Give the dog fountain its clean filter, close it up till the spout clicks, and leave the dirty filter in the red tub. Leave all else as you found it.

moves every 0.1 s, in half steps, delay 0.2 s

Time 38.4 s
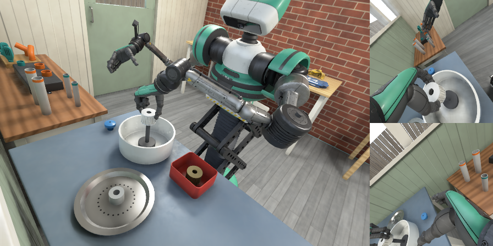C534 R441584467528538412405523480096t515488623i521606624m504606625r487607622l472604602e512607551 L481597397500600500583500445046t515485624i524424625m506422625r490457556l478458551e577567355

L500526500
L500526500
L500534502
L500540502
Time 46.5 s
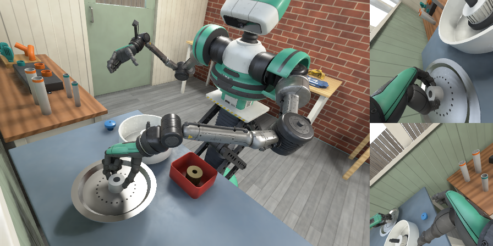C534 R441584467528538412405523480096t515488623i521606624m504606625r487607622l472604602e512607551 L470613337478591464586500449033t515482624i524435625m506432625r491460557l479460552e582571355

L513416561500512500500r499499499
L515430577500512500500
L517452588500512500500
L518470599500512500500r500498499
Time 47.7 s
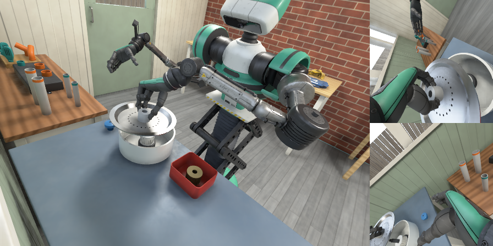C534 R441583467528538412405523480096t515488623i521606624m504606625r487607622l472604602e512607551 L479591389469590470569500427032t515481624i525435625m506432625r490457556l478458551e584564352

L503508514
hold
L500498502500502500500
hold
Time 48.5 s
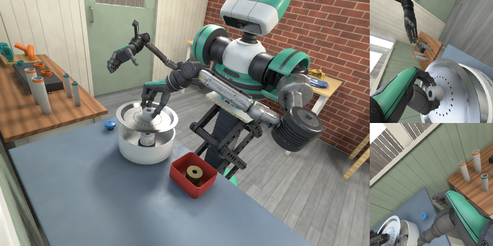C534 R441584467528538412405523480096t515488623i521606624m504606625r487607622l472604602e512607551 L481596398468591472565500424032t515481624i525435625m506432625r490457556l478458551e583566353

L500522502
L500524502500500498500
L502524500
L502526500
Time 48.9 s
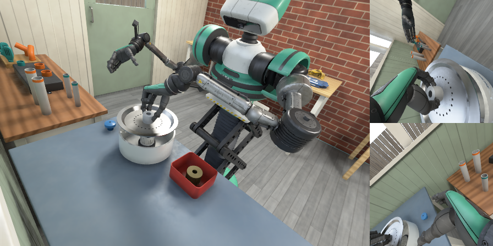C534 R441584467528538412405523480096t515488623i521606624m504606625r487607622l472604602e512607551 L481599398470592474565500424032t515481624i525435625m506432625r490457556l478458551e583568353

L502528500
L500528500
L500524500
L500520502
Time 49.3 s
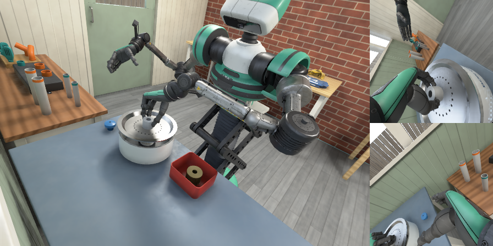C534 R441584467528538412405523480096t515488623i521606624m504606625r487607622l472604602e512607551 L482606398471592474565499424032t515481624i525436625m506432625r490457556l478458551e583570354

L500516502
L500508502
hold
hold
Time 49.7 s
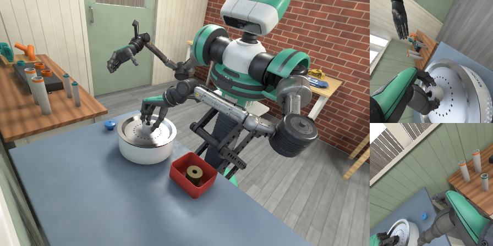C534 R441584467528538412405523480096t515488623i521606624m504606625r487607622l472604602e512607551 L481611398471592474565499424032t515481624i525436625m506432625r490457556l478458551e584573354

Lt502477494i498509497m500512495
Lt501492499i499503499m500504499
Lt500501500i500499500m500499500
L500498500500500500500t500501500i500499500
L500498500t500501500i500498500m500498500
L500498500t500501500i500498500m500498500
Lt500504500i500492500m500494500r500501501l500501501
Lt500509500i500486501m500489500r500501502l501502503
Lt500512500i499482501m500485500r500502506l501502505
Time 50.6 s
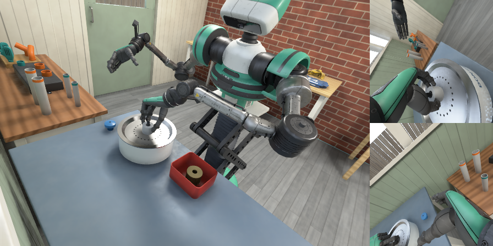C534 R441584467528538412405523480096t515488623i521606624m504606625r487607622l472604602e512607551 L481611398471592474565499424038t515484624i525433625m506429625r490457556l478458551e584573354

Lt500507500i499487500r500501504
Lt500502500r500501506
Lr500501505l500500502
L500492500t500501500i500497500m500497500
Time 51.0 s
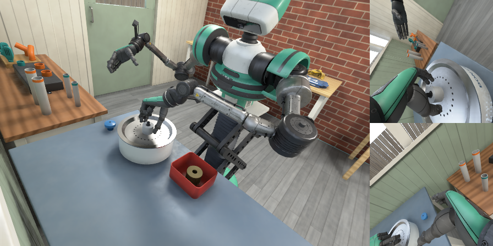C534 R441584467528538412405523480096t515488623i521606624m504606625r487607622l472604602e512607551 L481611398471592474565499424065t515495625i524415626m506415625r490459561l479461555e584573354

L500480500r500500502l500500502
L500464500
L498448500l500500502
L487436507500496500500e478468501
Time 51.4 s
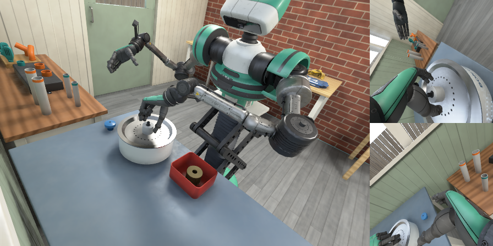C534 R441584467528538412405523480096t515488623i521606624m504606625r487607622l472604602e512607551 L481609398471592474565499424069t515495625i524411625m506411625r490460565l478461558e584572354

L469430515500492500500e457462508
L448428524498488500500
L431430532498486500500
L418436539498486502500
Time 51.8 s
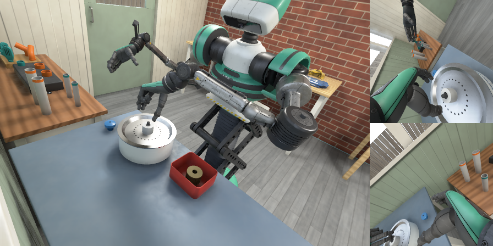C534 R441583467528538412405523480096t515488623i521606624m504606625r487607622l472604602e512607551 L478596400471592473567500426070t515496625i524411625m506410625r490460566l478461559e579566355

L413452542498486502500
L409478543498488502500
L409508541498488502500
L418544537499486504500
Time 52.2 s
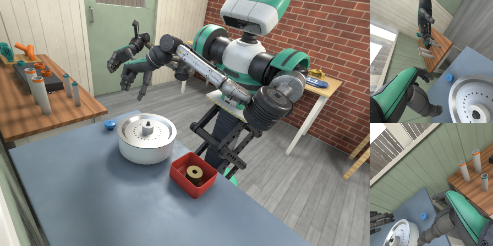C534 R441584467528538412405523480096t515488623i521606624m504606625r487607622l472604602e512607551 L461583408474592470575499434070t515496625i524411625m506410625r490460566l478461559e560558364

L437574528499486504500e460518550
L455594520499488504500e474530539
L470604513499488504500e484542530
L483606508498488502500e491546523
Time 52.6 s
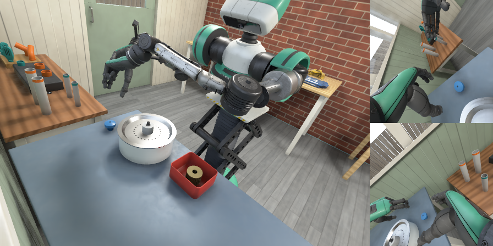C534 R441584467528538412405523480096t515488623i521606624m504606625r487607622l472604602e512607551 L446589415477591467580499441070t515496625i524411625m506410625r490460566l478461559e547559378

L491600504498488502500e496544517
L494580501498490502500e499536515
L498552500498494502500
L502528502
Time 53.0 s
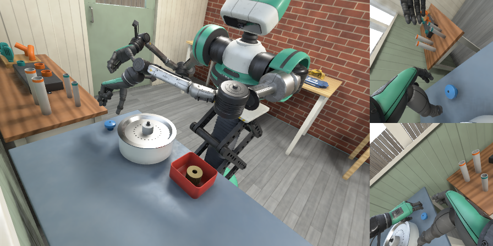C534 R441584467528538412405523480096t515488623i521606624m504606625r487607622l472604602e512607551 L440610418479591464586499448070t515496625i524411625m506410625r490460566l478461559e544567384

L502512500
hold
L500500500
hold
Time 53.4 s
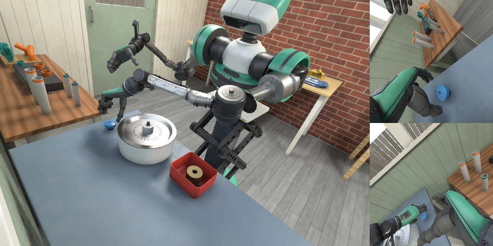C534 R441583467528538412405523480096t515488623i521606624m504606625r487607622l472604602e512607551 L439621418479590462588500452070t515496625i524411625m506410625r490460566l478461559e545571385

L500502500t500495500i500505500m500505500
L500510500
L500522500i500505500m500505500
L500532500t500496500i500505500m500505500
L500534500t500496500i500505500m500505500
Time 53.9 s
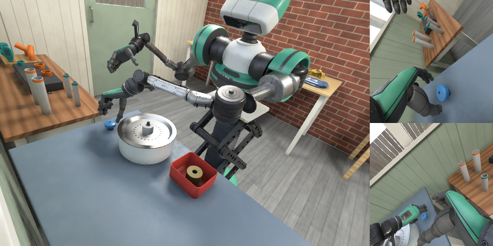C534 R441584467528538412405523480096t515488623i521606624m504606625r487607622l472604602e512607551 L439622418479590462588500452063t515492625i524414625m506414625r490460566l478461559e545571386

L500526500t500496500i500505500m500505500
L500516500t500496500i500505500m500505500
Lt500496500i500505500m500505500
Lt500496500i500505500m500505500
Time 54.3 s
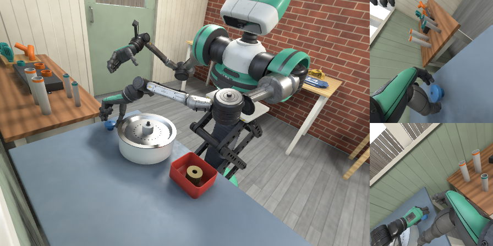C534 R441584467528538412405523480096t515488623i521606624m504606625r487607622l472604602e512607551 L439628418479590462588500452053t515488625i524420625m506420625r490460566l478461559e545575387

Lt500496500i500505500m500505500
Lt500496500i500505500m500505500
Lt499500500i500505500m500505500
Lt500499500i500501500m500501500
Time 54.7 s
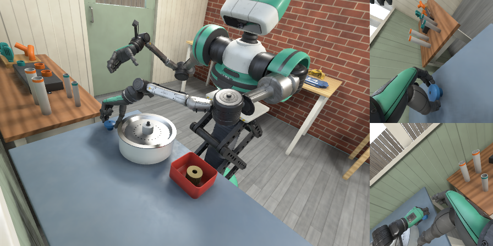C534 R441584467528538412405523480096t515488623i521606624m504606625r487607622l472604602e512607551 L439629418479590462588500452042t515484625i524427625m506426625r490460566l478461559e545575387

Lt500492499i500502499m500502499r500500499l501500499
Lt501485498i499504499m500504498r500500497l501500497
Lt501483497i499506499m500506498
Lt501485498m500507498r500500497l501500497
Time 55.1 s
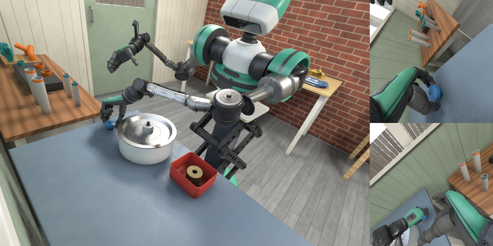C534 R441584467528538412405523480096t515488623i521606624m504606625r487607622l472604602e512607551 L439629418479590462588500452041t515484625i524429625m506428626r490460566l478461559e545575387

Lt501485497i499509498m500509497r500500497l501499498
Ll501499498
Lr500500497l500500498
hold
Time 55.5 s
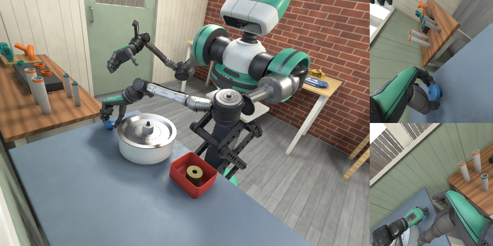C534 R441584467528538412405523480096t515488623i521606624m504606625r487607622l472604602e512607551 L439629418479590462588500452038t515481624i524429625m506428625r490460562l479460556e545575387

L500492502m500508498r500499497l500500498
L500480502
L502458500500502500500
L503432497500506500500i499507499r499499498l500499499
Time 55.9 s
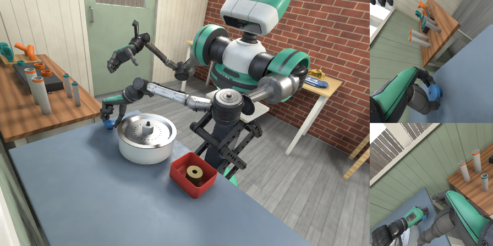C534 R441584467528538412405523480096t515488623i521606624m504606625r487607622l472604602e512607551 L439629418479590462588500452038t515482624i524429625m506428625r490460559l479460553e545575387

L507412496500508500500e503456475
L511398495500510500500e505450474
L517394492500510500500r500498499l500499499e508452474
L522394489500510500500
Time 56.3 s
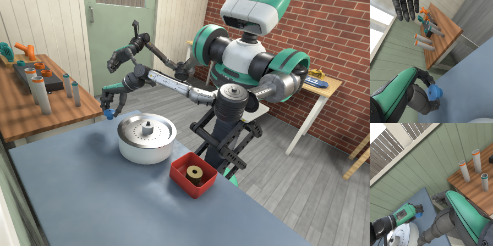C534 R441584467528538412405523480096t515488623i521606624m504606625r487607622l472604602e512607551 L440612418477590463585500448038t515482624i524429626m506428625r490458556l478459552e545569383

L530398485500510498500
L537398482500510498500
L546404477500510498500
L556412473500510500500
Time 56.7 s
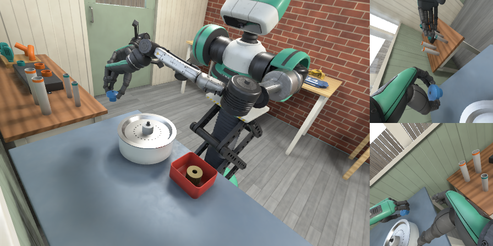C534 R441584467528538412405523480096t515488623i521606624m504606625r487607622l472604602e512607551 L445589415474590465581500441038t515482624i524429626m506428625r490457556l478458551e548559377

L568426466502510500500e547472453
L581444460502510498500
L589476458500510498500
L589510458500510498500
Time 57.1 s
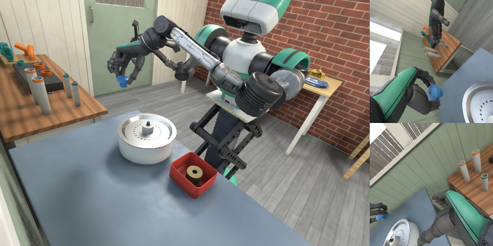C534 R441584467528538412405523480096t515488623i521606624m504606625r487607622l472604602e512607551 L456573410471590467577501436038t515482624i524429626m506428625r490457556l478458551e556552368

L579546460502508498500
L564576467502510498500
L544592478500510498500
L526592488500508498500e544538488
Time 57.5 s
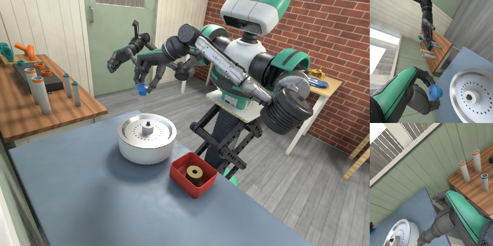C534 R441583467528538412405523480096t515488623i521606624m504606625r487607622l472604602e512607551 L476576400469590470571501430038t515482624i524429626m506428625r490457556l478458551e572556356

L513576495502506498500
L505550497500504500500
L502528500500504500500
hold
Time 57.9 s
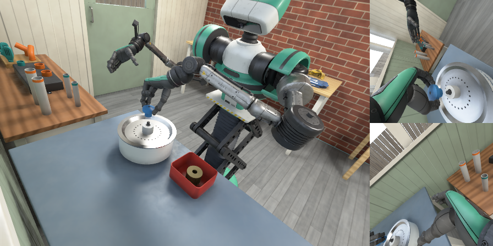C534 R441583467528538412405523480096t515488623i521606624m504606625r487607622l472604602e512607551 L481594397468590472567500426038t515482624i524429626m506428625r490457556l478458551e583565353

hold
Lt502484497i499508498
hold
L500504502
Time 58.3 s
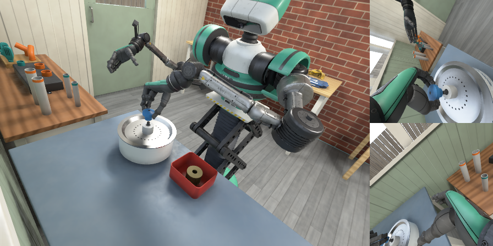C534 R441584467528538412405523480096t515488623i521606624m504606625r487607622l472604602e512607551 L481596397467590472566500425038t515482624i524429626m506428625r490457556l478458551e584567353

L500512502502500498500
L501518504
L500520502500500498500
L500520502
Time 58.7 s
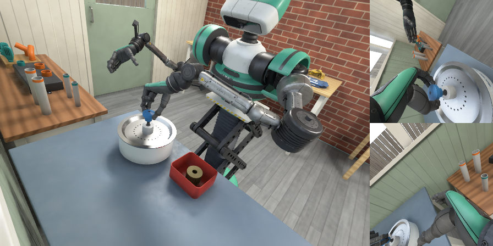C534 R441584467528538412405523480096t515488623i521606624m504606625r487607622l472604602e512607551 L481598398468591472566500425038t516482624i524429625m506428625r490457556l478458551e583567353

L500520500
L500520498
L499520496
hold
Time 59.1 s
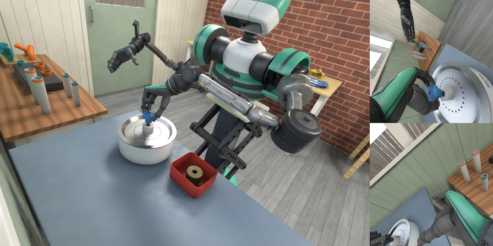C534 R441583467528538412405523480096t515488623i521606624m504606625r487607622l472604602e512607551 L482599398468590472566500425038t514482624i524430625m506428625r490457556l478458551e583568353

hold
hold
L500500502t501492499i500503499m500503499
L500498500t501500500i500501500m500501500
